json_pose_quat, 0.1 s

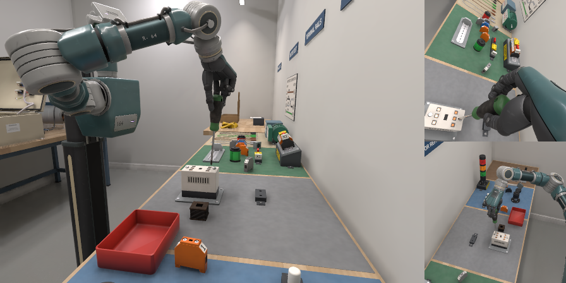R 515 -124 275, -1 3 -100, 15 99 3, 24, tips 15 26 124, 23 63 124, 6 67 125, -10 43 56, -22 42 51. Base. Camera 713 -770 302, -30 94 -19, 95 30 0
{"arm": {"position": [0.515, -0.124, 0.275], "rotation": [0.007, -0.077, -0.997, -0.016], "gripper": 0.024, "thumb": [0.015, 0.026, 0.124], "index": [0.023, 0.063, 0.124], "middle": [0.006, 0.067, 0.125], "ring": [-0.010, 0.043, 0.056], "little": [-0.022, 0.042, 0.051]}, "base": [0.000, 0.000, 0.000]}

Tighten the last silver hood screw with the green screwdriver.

{"arm": {"position": [0.515, -0.122, 0.275], "rotation": [0.009, 0.128, -0.992, -0.018], "gripper": 0.008, "thumb": [0.017, 0.051, 0.116], "index": [0.022, 0.054, 0.121], "middle": [0.006, 0.053, 0.121], "ring": [-0.011, 0.043, 0.056], "little": [-0.021, 0.042, 0.051]}}
